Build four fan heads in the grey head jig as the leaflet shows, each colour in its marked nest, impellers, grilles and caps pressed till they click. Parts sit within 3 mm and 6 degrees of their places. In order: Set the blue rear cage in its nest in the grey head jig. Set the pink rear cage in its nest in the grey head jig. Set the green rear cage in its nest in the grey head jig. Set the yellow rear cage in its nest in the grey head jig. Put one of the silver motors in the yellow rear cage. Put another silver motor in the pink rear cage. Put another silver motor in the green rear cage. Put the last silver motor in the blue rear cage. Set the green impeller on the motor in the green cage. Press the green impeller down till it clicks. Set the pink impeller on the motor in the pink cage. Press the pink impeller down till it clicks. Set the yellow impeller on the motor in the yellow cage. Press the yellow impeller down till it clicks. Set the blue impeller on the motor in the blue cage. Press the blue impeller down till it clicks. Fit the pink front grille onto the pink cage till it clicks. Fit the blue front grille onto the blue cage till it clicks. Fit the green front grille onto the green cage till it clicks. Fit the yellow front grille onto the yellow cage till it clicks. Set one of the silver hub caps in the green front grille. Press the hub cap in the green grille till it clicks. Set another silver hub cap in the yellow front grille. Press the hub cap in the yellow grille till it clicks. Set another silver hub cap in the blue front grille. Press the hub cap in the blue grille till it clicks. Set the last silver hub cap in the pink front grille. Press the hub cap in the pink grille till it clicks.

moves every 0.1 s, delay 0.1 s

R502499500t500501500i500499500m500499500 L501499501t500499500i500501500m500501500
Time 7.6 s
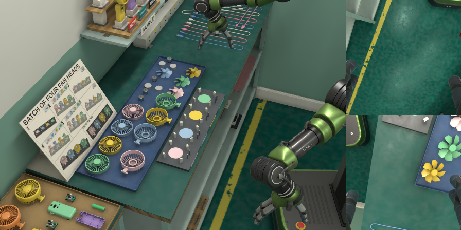C542 R552787685500600500400500502126t500425646i512574647m488574647e614702666 L585788449500600500600500498126t500575645i512426647m488426647e633712502

R492502497500504506500t500509500i500491500m500491500 L491502504500498506500t500491500i500509500m500509500
R477506493499511514500t500512500i500488500m500488500 L475506510501495514500t500488500i500512500m500512500
R473508485499520517500t500511500i500489500m500489500 L462509522502490520500t500489500i500511500m500511500
R479507476497530514500t500503500i500498500m500498500 L458509535503484522500t500496501i500502501m500502501
R491505469495537509500t500516502i500488502m500488502 L460507546504480520500t500484502i500512502m500512502
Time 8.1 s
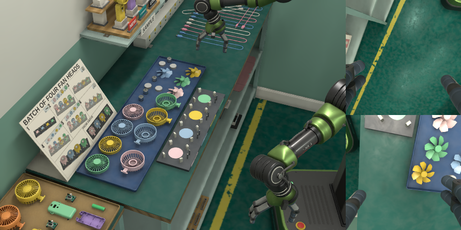C542 R544790681486599501403487519107t500437646i512561647m488561647e615704665 L576790453484599501599516506108t500563646i512438647m488438647e634714504

R500504465493541505500t500504500i500497500m500497500 L465505554505479518500t500496500i500503500m500503500
R509502463493543500500t500517501i500487501m500487501 L470503559507478515500t500483501i500514501m500514501
R517501463493544495500t500496499i500504499m500504499 L474502563508479513500t500506498i500497498m500497498
R525500463494544490500t500493499 L478502566509479510500
R531500464495544485500t500490498 L482502568509479507500
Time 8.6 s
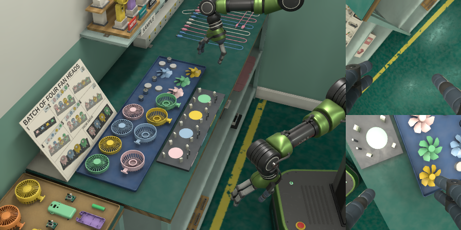C542 R547791667487599501429490569095t500445647i512557648m488557648e624713662 L562792475464593500588533535095t500556646i512444647m488444647e639720515

R527501466495544486500i500503499m500503499 L487502570509479504500
R518503468496544491500 L492503571509479501500
R508505471497544496500 L497504572509479498500
R503506473499544498500 L503504573509479494500
R500506476499544499500 L510505574508479490500
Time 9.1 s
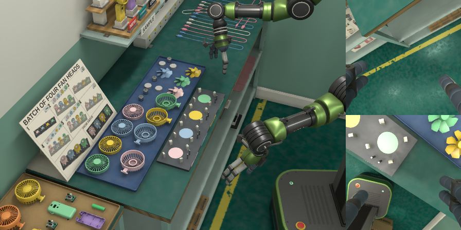C542 R553792655500600501479499598102t500440645i512559647m488559647e634720658 L559793502464593500573529562102t500560645i512441646m488441646e645725525

R500507478499544500500 L517505575507479486500
R500507481499544501500 L523506575506478483500
R501507483499544501500 L527505576505478480500
R502507486500544501500 L528505576504477479500
R503507489500543501500 L527504577503477480500
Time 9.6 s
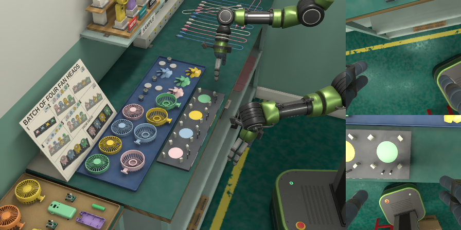C542 R553795648501600500531500595103t500440645i512559647m488559647e642724655 L565796528482598499558511581102t500560645i512441646m488441646e649727532

R504507491500539501500 L521504570503479484500
R505506494499533501500 L511503559502483490500
R504504496499523501500 L504502541502488495500
R503502498500514501500 L500501524501493498500
hold
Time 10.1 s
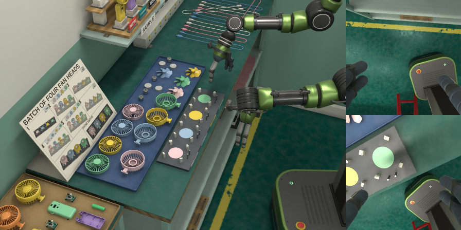C542 R554797645500600499570500571103t500440645i512559647m488559647e651728652 L571797552500600499538501593102t500560645i512441646m488441646e650728538

hold
hold
L501500500
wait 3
R502498500 L502499500
hold
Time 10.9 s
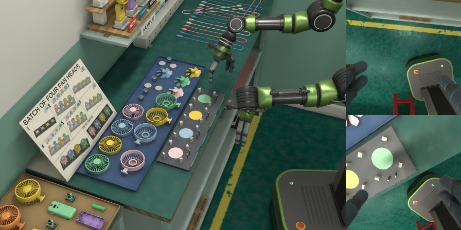C542 R554798645500600500573500569103t500440645i512559647m488559647e653728652 L571797554500600500536500593102t500560645i512441646m488441646e650728539

hold
hold
hold
B502502499
B507506496
B513513492
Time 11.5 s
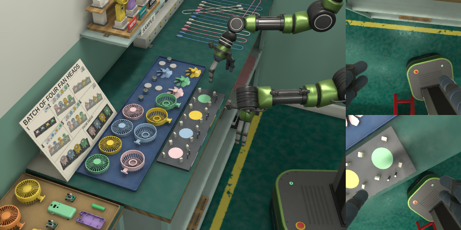C542 R554797645500600500573500569103t500440645i512559647m488559647e653728652 L571797554500600500536500593102t500560645i512441646m488441646e650728539

B520520487
B527526483
B534531480
B539537477
L500500499 B543541474
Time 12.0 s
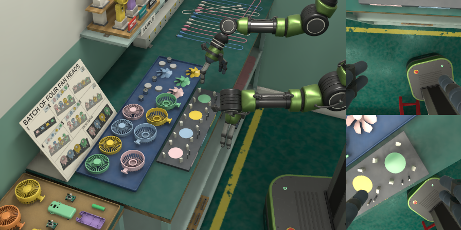C542 R542797640500600500577500564103t500440645i512559647m488559647e640728640 L552797548500600500542500591102t500560645i512441646m488441646e630728528

B546544471
B550546470
B552548468
B553549468
B553549468
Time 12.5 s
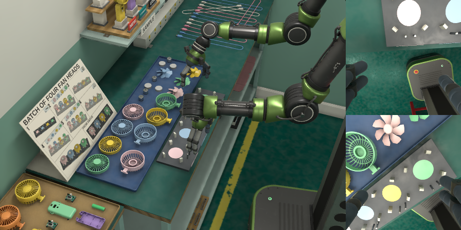C542 R521797635500600500584500555103t500440645i512559647m488559647e619728624 L521797542500600500552500585102t500560645i512441646m488441646e596728513

B552549468
B550547469
B547544471
B543540474
B539537476
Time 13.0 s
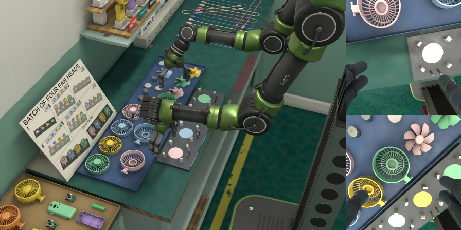C542 R501797631500600500589500546103t500440645i512559647m488559647e600728612 L492798538500600500560500580102t500560645i512441646m488441646e568728504

B534532479
B528526483
B521520487
B514514491
B507507495
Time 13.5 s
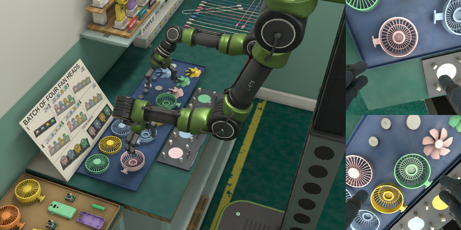C542 R488798630500600500592500540103t500440645i512559647m488559647e583728603 L472798538500600500566500575102t500560645i512441646m488441646e543728498

hold
hold
hold
hold
hold
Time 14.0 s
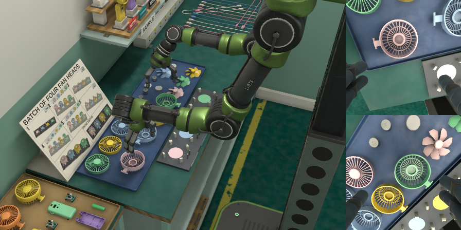C542 R488797631500600500592500540103t500440645i512559647m488559647e583728603 L473797539500600500566500575102t500560645i512441646m488441646e542728498

hold
hold
hold
hold
hold
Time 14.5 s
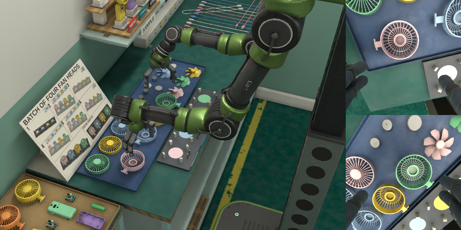C542 R488797630500600500592500540103t500440645i512559647m488559647e583728603 L472797539500600500566500575102t500560645i512441646m488441646e542728498

hold
hold
R500500498 L500500500500501500500
R497500488500501500500 L496502501500507500500
R494502474500502500500 L491504503500515500500
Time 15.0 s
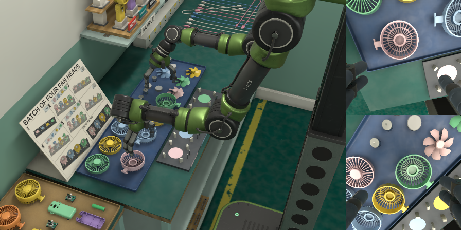C542 R488798630500600500592500540103t500440645i512559647m488559647e583728603 L472798539500600500567500574102t500560645i512441646m488441646e541728498

R488503457500504500500 L483508506500527500500
R483505442500506500500 L477510508500536500500
R479506430500507500500 L476510508500537500500
R477507423500508500500 L480508507500532499500
R476507418500508500500 L488505505500521499500
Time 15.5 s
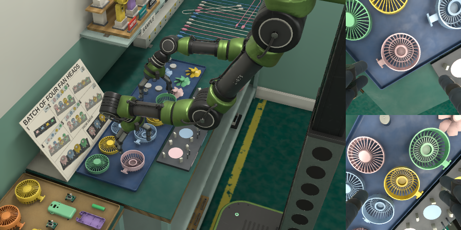C542 R481800609501600500594499533103t500440645i512559647m488559647e581728597 L464802541500600500591500542102t500560645i512441646m488441646e526721505

R476507418500508501500
R480506428499507501500
R484504443499505501500
R491502464
R495501481 L501499500
